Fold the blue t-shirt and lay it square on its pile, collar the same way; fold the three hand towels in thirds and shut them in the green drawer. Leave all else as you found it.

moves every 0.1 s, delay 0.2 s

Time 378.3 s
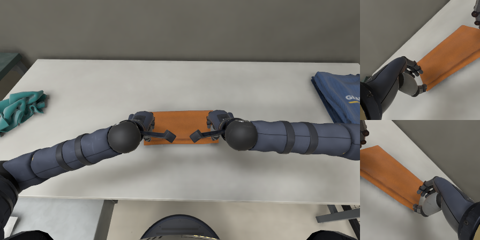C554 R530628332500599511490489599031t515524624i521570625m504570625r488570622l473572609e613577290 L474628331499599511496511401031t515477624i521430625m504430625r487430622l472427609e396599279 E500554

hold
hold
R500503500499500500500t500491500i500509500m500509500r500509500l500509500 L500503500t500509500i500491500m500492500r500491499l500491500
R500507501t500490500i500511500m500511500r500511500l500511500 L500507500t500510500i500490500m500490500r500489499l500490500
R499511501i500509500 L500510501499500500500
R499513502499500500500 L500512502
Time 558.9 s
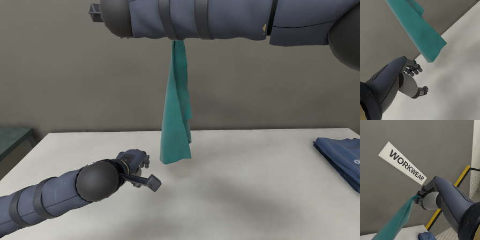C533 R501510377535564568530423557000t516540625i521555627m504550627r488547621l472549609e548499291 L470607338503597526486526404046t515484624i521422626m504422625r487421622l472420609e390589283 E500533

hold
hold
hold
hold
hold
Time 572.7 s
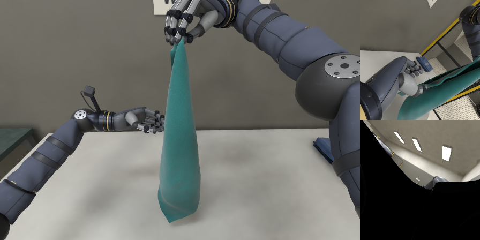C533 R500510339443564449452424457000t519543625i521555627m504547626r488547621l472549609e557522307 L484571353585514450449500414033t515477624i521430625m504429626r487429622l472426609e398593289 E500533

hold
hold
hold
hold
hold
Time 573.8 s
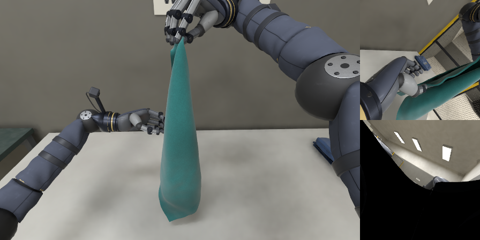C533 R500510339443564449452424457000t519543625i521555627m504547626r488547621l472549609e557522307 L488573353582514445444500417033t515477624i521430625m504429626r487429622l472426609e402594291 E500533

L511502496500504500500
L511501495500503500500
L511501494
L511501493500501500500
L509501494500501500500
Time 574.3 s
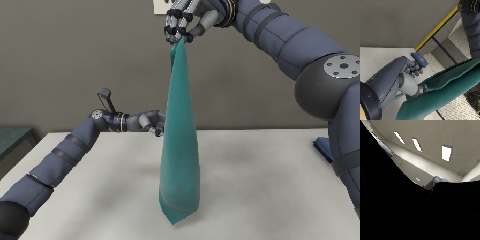C533 R500509339443564449452424457000t519543625i521555627m504547626r488547621l472549609e557522307 L493574351579513440439500421033t515477624i521430625m504429626r487429622l472426609e406593293 E500533

L506500495500501500500
hold
hold
hold
hold
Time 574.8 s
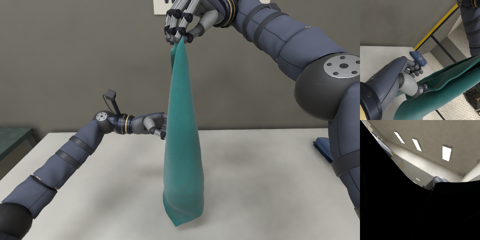C533 R500509339443564449452424457000t519543625i521555627m504547626r488547621l472549609e556522307 L497574349578513439438500422033t515477624i521430625m504429626r487429622l472426609e407594293 E500533

hold
hold
hold
hold
hold
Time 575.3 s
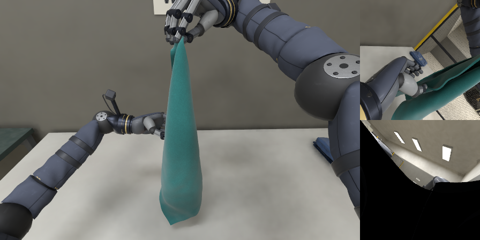C533 R500509339443564449452424457000t519543625i521555627m504547626r488547621l472549609e556522307 L496574349578513439438500421033t515477624i521430625m504429626r487429622l472426609e407594293 E500533

hold
hold
hold
hold
hold
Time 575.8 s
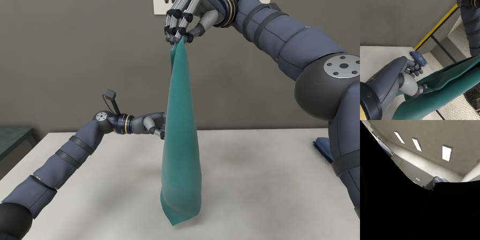C533 R500509339443564449452424457000t519543625i521555627m504547626r488547621l472549609e557522307 L496574349578513439438500421033t515477624i521430625m504429626r487429622l472426609e407594293 E500533

hold
hold
hold
hold
hold
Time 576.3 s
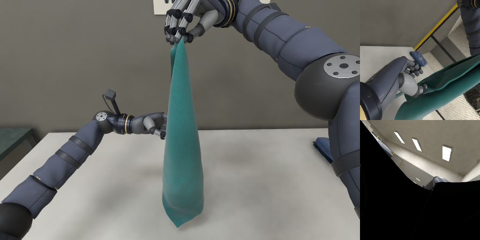C533 R500509339443564449452424457000t519543625i521555627m504547626r488547621l472549609e557522307 L496574349578513439438500421033t515477624i521430625m504429626r487429622l472426609e407594293 E500533

hold
hold
hold
hold
hold
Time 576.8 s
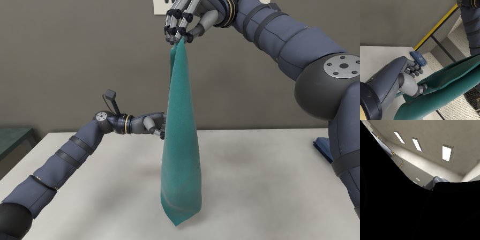C533 R500509339443564449452424457000t519543625i521555627m504547626r488547621l472549609e557522307 L496574349578513439438500421033t515477624i521430625m504429626r487429622l472426609e407594293 E500533

hold
hold
hold
hold
hold
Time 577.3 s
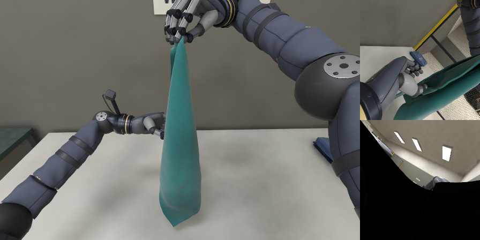C533 R500509339443564449452424457000t519543625i521555627m504547626r488547621l472549609e557522307 L496574349578513439438500421033t515477624i521430625m504429626r487429622l472426609e407594293 E500533

hold
hold
hold
hold
hold
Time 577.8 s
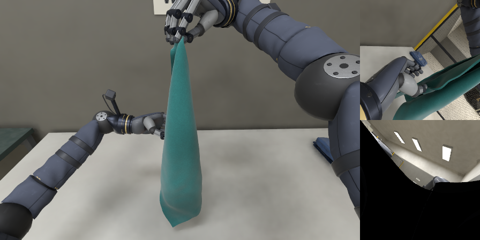C533 R500509339443564449452424457000t519543625i521555627m504547626r488547621l472549609e557522307 L496574349578513439438500421033t515477624i521430625m504429626r487429622l472426609e407594293 E500533

hold
hold
hold
hold
hold
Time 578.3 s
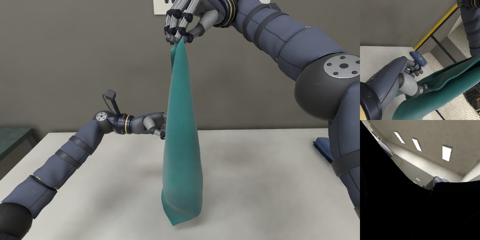C533 R500509339443564449452424457000t519543625i521555627m504547626r488547621l472549609e557522307 L496574349578513439438500421033t515477624i521430625m504429626r487429622l472426609e407594293 E500533

L498500501500503500500t500499501i500503500m500503500r500503500l500503500
L496500504500505500500t500498500i500502499m500502499r500506500l500507500
L495500506500507500500t501487497i500507498m500505498r500506500l500507500
L495501506500509501500t500497500i500501500m500501500r500503500l500504500
L495501506501510501500t500490498i500505500m500503500r500503500l500503500
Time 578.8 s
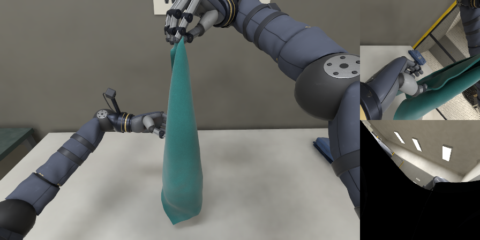C533 R500509339443564449452424457000t519543625i521555627m504547626r488547621l472549609e557522307 L495574350575513435434500425029t515476624i521432625m504431625r487433622l472431609e408594295 E500533

L496501504501509501500t499505502i500498501m500500501r500497500l500497500
L497500503500509500500t500496499i500502499m500502499r500502500l500502500
L498500502500510500500t499506501i500497500m500499500r500497500l500497500
L498501501500510500500i500498501
L499501501500510500500
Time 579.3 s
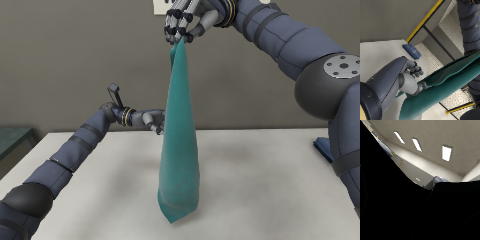C533 R500509339443564449452424457000t519543625i521555627m504547626r488547621l472549609e557522307 L492574352562514423422500438020t515469623i521435624m504434625r487435622l472433609e416589301 E500533

L499501502500509500500
L500501501500509500500
L500500500500508500500
L501500500500505500500
L500500500
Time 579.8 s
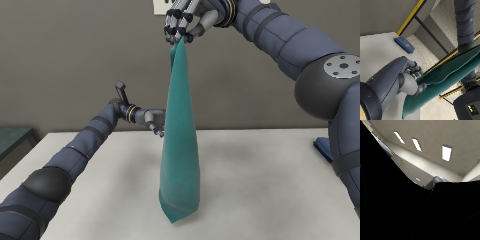C533 R500509339443564449452424457000t519543625i521555627m504547626r488547621l472549609e557522307 L491575352547514413412500453026t515474624i521433626m504432625r487432622l472431609e426582307 E500533

L499499500501501501500
hold
L501500499500500500500
hold
L500500500
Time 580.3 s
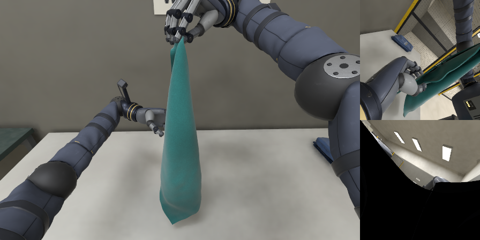C533 R500509339443564449452424457000t519543625i521555627m504547626r488547621l472549609e557522307 L491575352544515411410500456026t515474624i521433626m504432625r487432622l472431609e429579309 E500533

hold
hold
hold
hold
L500499498502500501500t500499500i500503499m500501500r500502500l500502500
L500498497504500502500t501497500m500501500
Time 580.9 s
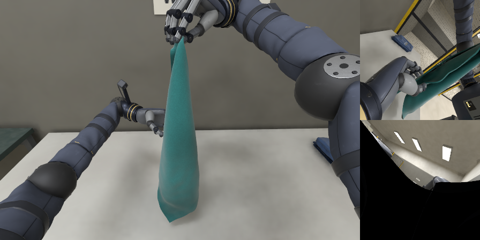C533 R500509339443564449452424457000t519543625i521555627m504547626r488547621l472549609e557522307 L491575352544514411410500455026t515474624i521433626m504432625r487432622l472431609e429579309 E500533

L500498496507499503500t501490498i500506499m500502500
L500497495508499504500t501498500i500501500m500501500
L501497493508499504500t501491498i500504499m500503499
L501497494509499504500t500501500i500499500m500501500
L502498494509499504500t500494499i500503500m500502500e487496497
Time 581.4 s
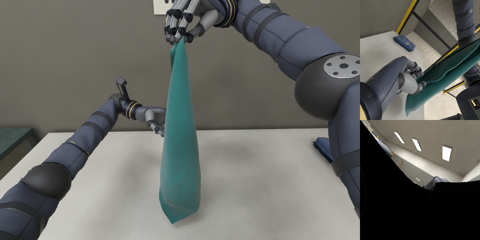C533 R500509339443564449452424457000t519543625i521555627m504547626r488547621l472549609e557522307 L491574351544524413411500455017t516468623i521437625m504434625r487434622l472432609e426579308 E500533

L502498494509498504500t499506502i500497501m500500501
L504498493508498504500
L505498493508498504500
L504498494506498504500
L503499496504498503500
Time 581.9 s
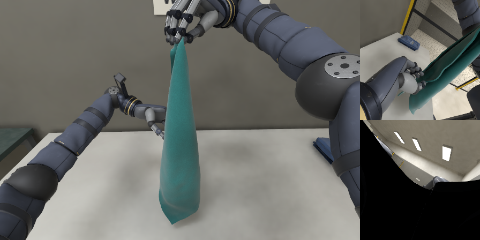C533 R500510339443564449452424457000t519543625i521555627m504547626r488547621l472549609e557522307 L492574348544541420412500452017t515469624i521436625m504436625r487434622l472432609e419579306 E500533

hold
L501500500501500500500
hold
hold
hold
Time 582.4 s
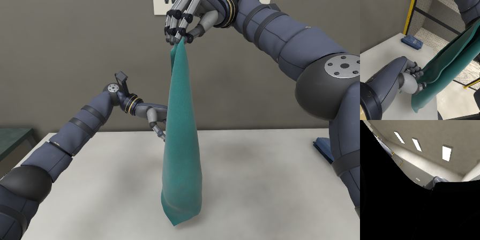C533 R500510339443564449452424457000t519543625i521555627m504547626r488547621l472549609e557522307 L494574346543549424413500450020t515471625i521435625m504435625r487434622l472432609e417578305 E500533

hold
hold
hold
hold
hold
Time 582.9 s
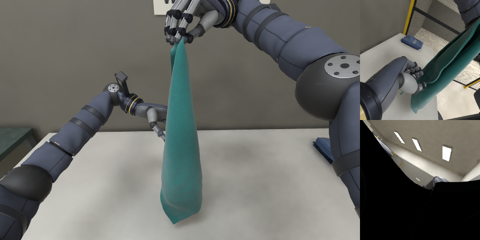C533 R500510339443564449452424457000t519543625i521555627m504547626r488547621l472549609e557522307 L494574346543549424413500451020t515471625i521435625m504435625r487434622l472432609e417578306 E500533

hold
hold
hold
hold
hold
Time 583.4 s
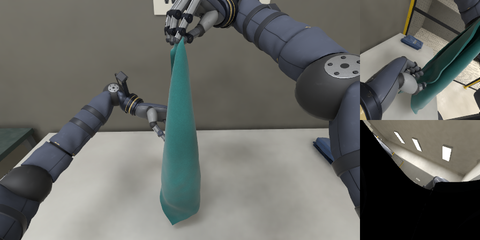C533 R500510339443564449452424457000t519543625i521555627m504547626r488547621l472549609e557522307 L494574346543549424413500451020t515471625i521435625m504435625r487434622l472432609e417578306 E500533

hold
hold
hold
hold
hold
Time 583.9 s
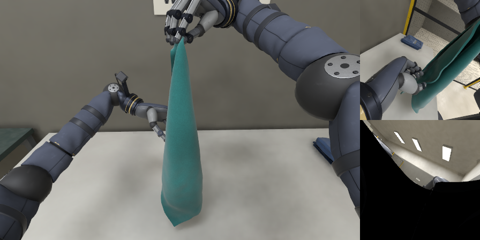C533 R500510339443564449452424457000t519543625i521555627m504547626r488547621l472549609e557522307 L494574346543549424413500451020t515471625i521435625m504435625r487434622l472432609e417578305 E500533

hold
hold
hold
hold
hold
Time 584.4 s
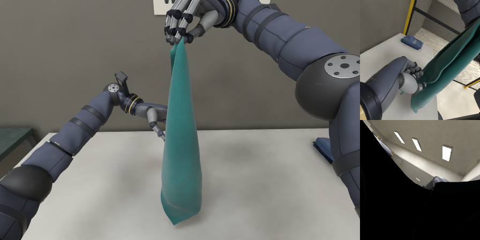C533 R500510339443564449452424457000t519543625i521555627m504547626r488547621l472549609e557522307 L494574346543549424413500451020t515471625i521435625m504435625r487434622l472432609e417578305 E500533

hold
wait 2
L499499499
L497499498
L496500498
L495500498
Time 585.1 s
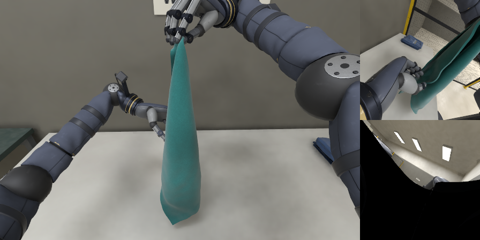C533 R500510339443564449452424457000t519543625i521555627m504547626r488547621l472549609e557522307 L494574346543549424413500451020t515471625i521435625m504435625r487434622l472432609e417578305 E500533

L495499498
L495499498499500500500
L496500498
L498500499
L499499499
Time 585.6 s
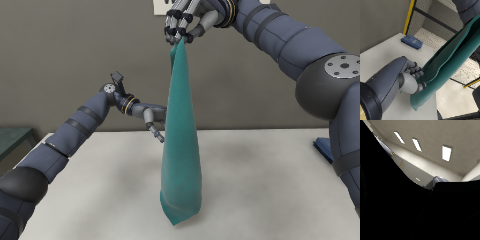C533 R500510339443564449452424457000t519543625i521555627m504547626r488547621l472549609e557522307 L491574345543548424413500451020t515471625i521435625m504435625r487434622l472432609e414579304 E500533

hold
L500500500
hold
hold
hold
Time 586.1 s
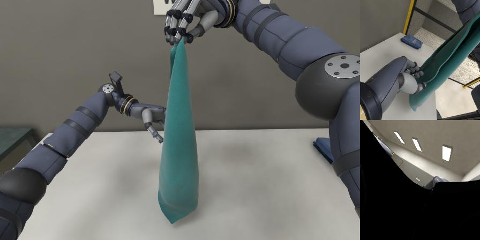C533 R500510339443564449452424457000t519543625i521555627m504547626r488547621l472549609e557522307 L490574345543548424413500451020t515471625i521435625m504435625r487434622l472432609e414579304 E500533

hold
hold
hold
hold
hold
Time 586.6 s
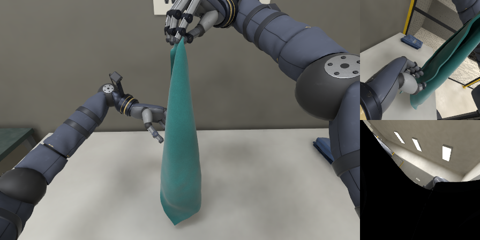C533 R500510339443564449452424457000t519543625i521555627m504547626r488547621l472549609e557522307 L490574345543548424413500451020t515471625i521435625m504435625r487434622l472432609e414579304 E500533

hold
hold
hold
hold
hold
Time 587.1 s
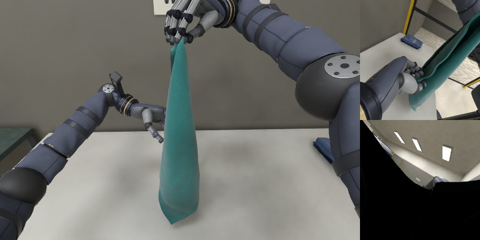C533 R500510339443564449452424457000t519543625i521555627m504547626r488547621l472549609e557522307 L490574345543548424413500451020t515471625i521435625m504435625r487434622l472432609e414579304 E500533

hold
hold
hold
hold
hold
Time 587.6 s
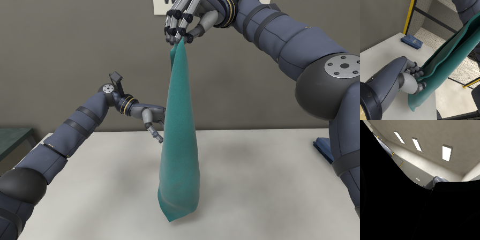C533 R500510339443564449452424457000t519543625i521555627m504547626r488547621l472549609e557522307 L490574345543548424413500451020t515471625i521435625m504435625r487434622l472432609e414579304 E500533

hold
hold
hold
hold
hold
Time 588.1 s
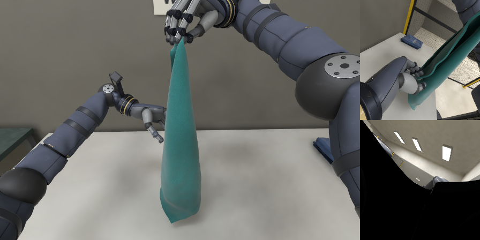C533 R500510339443564449452424457000t519543625i521555627m504547626r488547621l472549609e557522307 L490574345543548424413500451020t515471625i521435625m504435625r487434622l472432609e414579304 E500533

hold
hold
hold
hold
hold
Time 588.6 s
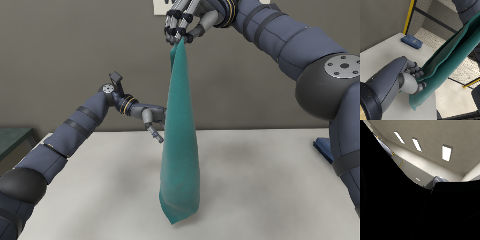C533 R500510339443564449452424457000t519543625i521555627m504547626r488547621l472549609e557522307 L490574345543548424413500451020t515471625i521435625m504435625r487434622l472432609e414579304 E500533

hold
hold
hold
hold
hold
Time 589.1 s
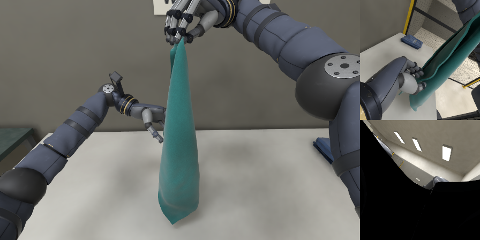C533 R500510339443564449452424457000t519543625i521555627m504547626r488547621l472549609e557522307 L490574345543548424413500451020t515471625i521435625m504435625r487434622l472432609e414579304 E500533

hold
Lt500498500r500504500l500504500
L501500499t501492498i500503499m500502499
L502500499500499500500t500497500i500503500m500503500
L503501499t501494498i500503499m500502499r500504500l500503500
L503501499500498500500t501488496i500506498m500503499l500503500
L503500499t500499500i501500500m500501500r500503500
L502500499501499500500t500496499i500502500m500502500r500502500l501502500
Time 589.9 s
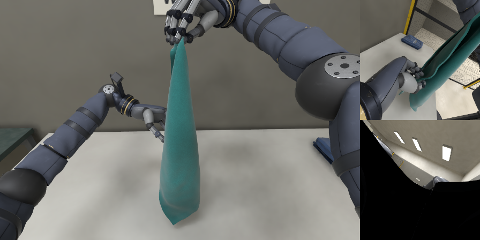C533 R500510339443564449452424457000t519543625i521555627m504547626r488547621l472549609e557522307 L491574344544548424414500449011t516465623i521439625m504438625r487440622l472437609e414580304 E500533

Lt500493497i500504499m500503499
Lt501491497r500502500l500502500
Lt500496499i500503500m500501500
Lt500500501i500501500
Lt500502501l500501500
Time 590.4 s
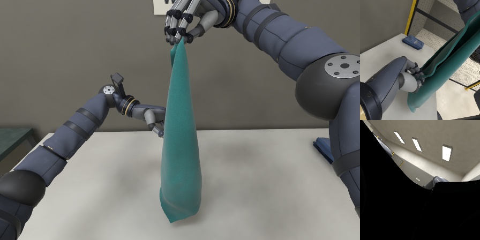C533 R500510339443564449452424457000t519543625i521555627m504547626r488547621l472549609e557522307 L492574344545549425414500448000t516457621i521442624m504442624r487443622l472441609e413580304 E500533

Lt500503501r500501500l500502500
Lt500503501i500500501
Lt500504502i500499501m500500501
Li500498501
Li500499500r500501500
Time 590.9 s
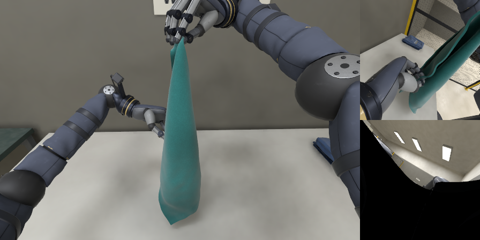C533 R500510339443564449452424457000t519543625i521555627m504547626r488547621l472549609e557522307 L492574344545549425414500448003t515460623i521442625m504441624r487444622l472443609e413580304 E500533

Lm500501500r500502500l500501500
Li500501500
hold
hold
Lr500501500l500501500
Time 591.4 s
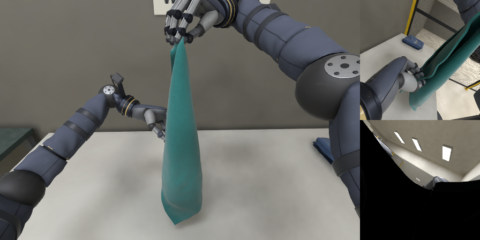C533 R500510339443564449452424457000t519543625i521555627m504547626r488547621l472549609e557522307 L492574344545549425414500448006t515463624i521441625m504442625r487446622l472444609e413580304 E500533

hold
hold
hold
hold
hold
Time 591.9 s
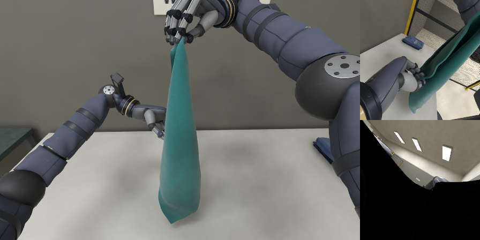C533 R500510339443564449452424457000t519543625i521555627m504547626r488547621l472549609e557522307 L492574344545549425414500448006t515463624i521442625m504442625r487447622l472445609e413580304 E500533

hold
hold
hold
hold
hold
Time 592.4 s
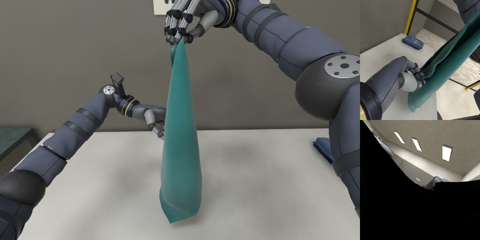C533 R500510339443564449452424457000t519543625i521555627m504547626r488547621l472549609e557522307 L492574344545549425414500448006t515463624i521442625m504442625r487447622l472445609e413580304 E500533

hold
hold
hold
hold
hold
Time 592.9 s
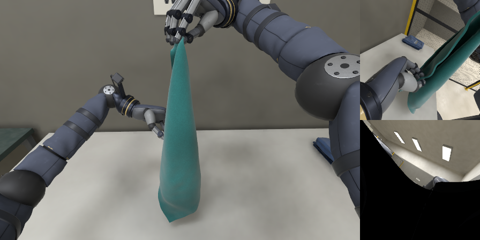C533 R500510339443564449452424457000t519543625i521555627m504547626r488547621l472549609e557522307 L492574344545549425414500448006t515463624i521442625m504442625r487447622l472445609e413580304 E500533

hold
hold
hold
hold
hold
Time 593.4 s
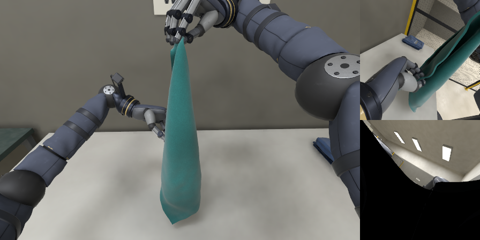C533 R500510339443564449452424457000t519543625i521555627m504547626r488547621l472549609e557522307 L492574344545549425414500448006t515463624i521442625m504442625r487447622l472445609e413580304 E500533

hold
hold
hold
hold
hold
Lt500495498i500503499m500502499
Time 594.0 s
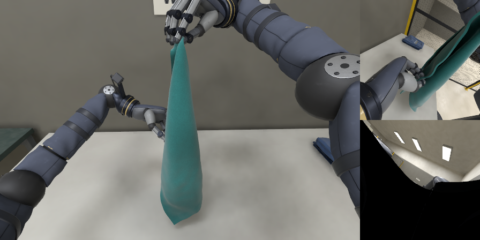C533 R500510339443564449452424457000t519543625i521555627m504547626r488547621l472549609e557522307 L492574344545549425414500448006t515463624i521442625m504442625r487447622l472445609e413580304 E500533

Lt501483494i499509497m500505498
Lt503471487i499515494m501508497
Lt505468482i499518492m501509496
Lr500501500l500501500
Lt504470483i497519492
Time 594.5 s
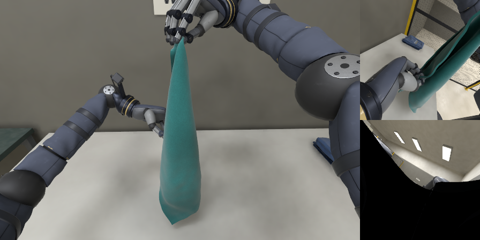C533 R500510339443564449452424457000t519543625i521555627m504547626r488547621l472549609e557522307 L492574344545549425414500448000t515457622i521444625m504445624r487447622l472445609e413580304 E500533

Lt503473484m500507497
Lt503473484m500507497r500501500l501501500
Li500521491
Lt506473484m500507497r500501500l500501500
Ll500501500
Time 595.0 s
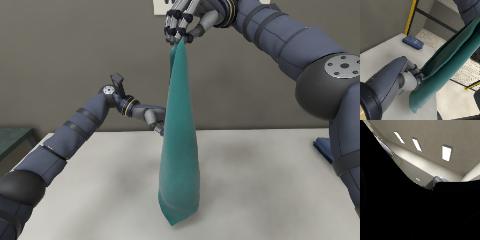C533 R500510339443564449452424457000t519543625i521555627m504547626r488547621l472549609e557522307 L492574344545549425414500448000t514452621i518443625m504448623r487448622l472446609e413580304 E500533

Lr500501500l500501500
Lm501507497l500501500
hold
hold
hold
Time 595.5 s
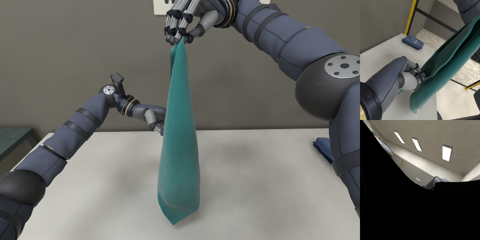C533 R500510339443564449452424457000t519543625i521555627m504547626r488547621l472549609e557522307 L492574344545549425414500448000t517452621i524444625m504448623r487449622l472447609e413580304 E500533

Lr500501500
hold
hold
hold
hold
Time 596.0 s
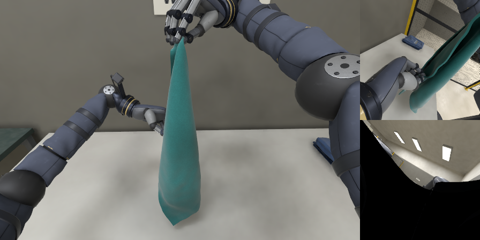C533 R500510339443564449452424457000t519543625i521555627m504547626r488547621l472549609e557522307 L492574344545549425414500448000t517452621i524444625m504448623r487450622l472448609e413580304 E500533

hold
hold
hold
hold
hold
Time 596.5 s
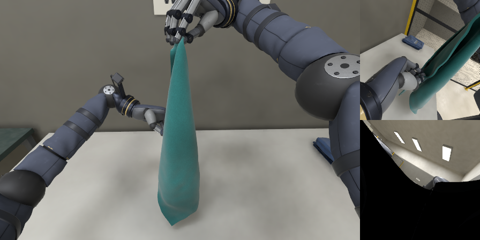C533 R500510339443564449452424457000t519543625i521555627m504547626r488547621l472549609e557522307 L492574344545549425414500448000t517452621i524444625m504448623r487450622l472448609e413580304 E500533

hold
hold
hold
hold
hold
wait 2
